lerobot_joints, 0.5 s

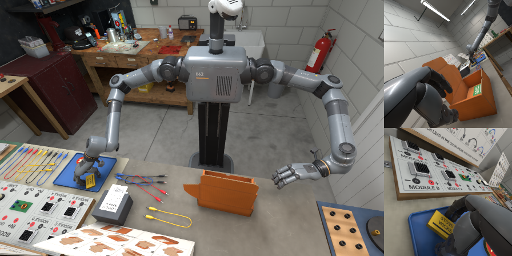R joints 1 76 -27 94 32 -57 86, 507 -586 20, 0 0 -100, 58 -82 0, 58, tips 17 10 124, 27 84 125, 6 84 124, -13 40 67. L joints 6 81 -15 97 155 -60 -90, 488 293 146, 18 -57 -81, -25 77 -59, 35, tips 17 -21 123, 26 -72 124, 6 -73 124, -15 -73 121. Torso joints 723. Base. Camera 907 23 831, -70 -13 -70, -14 99 -4
{"right_j1.pos": 1.2, "right_j2.pos": 75.6, "right_j3.pos": -26.6, "right_j4.pos": 93.5, "right_j5.pos": 31.8, "right_j6.pos": -57.2, "right_j7.pos": 85.9, "right_grip.pos": 60, "right_thumb_x.pos": 17.0, "right_thumb_y.pos": 9.7, "right_thumb_z.pos": 123.7, "right_index_x.pos": 26.9, "right_index_y.pos": 83.6, "right_index_z.pos": 124.6, "right_middle_x.pos": 5.6, "right_middle_y.pos": 83.9, "right_middle_z.pos": 124.4, "right_ring_x.pos": -13.1, "right_ring_y.pos": 40.2, "right_ring_z.pos": 67.0, "left_j1.pos": 5.5, "left_j2.pos": 80.9, "left_j3.pos": -15.2, "left_j4.pos": 97.2, "left_j5.pos": 155.3, "left_j6.pos": -59.9, "left_j7.pos": -89.7, "left_grip.pos": 37, "left_thumb_x.pos": 17.1, "left_thumb_y.pos": -20.8, "left_thumb_z.pos": 123.0, "left_index_x.pos": 25.8, "left_index_y.pos": -72.2, "left_index_z.pos": 124.4, "left_middle_x.pos": 5.6, "left_middle_y.pos": -72.9, "left_middle_z.pos": 124.4, "left_ring_x.pos": -14.9, "left_ring_y.pos": -73.1, "left_ring_z.pos": 121.2, "t1.pos": 722.6, "forward.pos": 0.0, "left.pos": 0.0, "turn_left.pos": 0.0}

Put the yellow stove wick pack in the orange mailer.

{"right_j1.pos": 1.5, "right_j2.pos": 75.3, "right_j3.pos": -26.8, "right_j4.pos": 93.2, "right_j5.pos": 32.0, "right_j6.pos": -57.2, "right_j7.pos": 85.7, "right_grip.pos": 33, "right_thumb_x.pos": 17.0, "right_thumb_y.pos": 21.8, "right_thumb_z.pos": 123.7, "right_index_x.pos": 25.6, "right_index_y.pos": 68.8, "right_index_z.pos": 124.6, "right_middle_x.pos": 5.6, "right_middle_y.pos": 69.5, "right_middle_z.pos": 124.4, "right_ring_x.pos": -13.2, "right_ring_y.pos": 40.2, "right_ring_z.pos": 66.6, "left_j1.pos": 5.5, "left_j2.pos": 81.0, "left_j3.pos": -15.2, "left_j4.pos": 97.2, "left_j5.pos": 155.3, "left_j6.pos": -59.9, "left_j7.pos": -89.7, "left_grip.pos": 37, "left_thumb_x.pos": 17.1, "left_thumb_y.pos": -20.6, "left_thumb_z.pos": 123.0, "left_index_x.pos": 25.8, "left_index_y.pos": -71.8, "left_index_z.pos": 124.4, "left_middle_x.pos": 5.6, "left_middle_y.pos": -73.0, "left_middle_z.pos": 124.5, "left_ring_x.pos": -15.3, "left_ring_y.pos": -73.8, "left_ring_z.pos": 121.2, "t1.pos": 722.4, "forward.pos": 0.0, "left.pos": 0.0, "turn_left.pos": 0.0}
